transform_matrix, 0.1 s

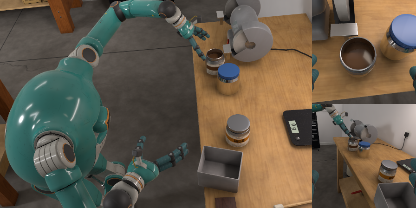R 411 -231 242, 47 87 -17, 88 -44 18, 126, tips 0 -75 146, 12 74 147, -12 74 147. L 578 348 147, 61 -10 -78, -14 -99 2, 126, tips 0 75 145, 12 -74 147, -12 -74 147. Camera 507 -811 1047, -11 68 -73, 99 2 -13
right matrix: -0.084 0.881 0.466 0.411 0.233 -0.437 0.869 -0.231 0.969 0.181 -0.169 0.242; gripper: 0.126; thumb: 0.000 -0.075 0.146; index: 0.012 0.074 0.147; middle: -0.012 0.074 0.147
left matrix: 0.778 -0.139 0.613 0.578 -0.094 -0.990 -0.104 0.348 0.622 0.023 -0.783 0.147; gripper: 0.126; thumb: 0.000 0.075 0.145; index: 0.012 -0.074 0.147; middle: -0.012 -0.074 0.147

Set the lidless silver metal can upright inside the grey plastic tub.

right matrix: -0.082 0.882 0.465 0.411 0.233 -0.436 0.869 -0.231 0.969 0.180 -0.170 0.240
left matrix: 0.768 -0.081 0.636 0.580 -0.059 -0.997 -0.055 0.355 0.638 0.004 -0.770 0.149
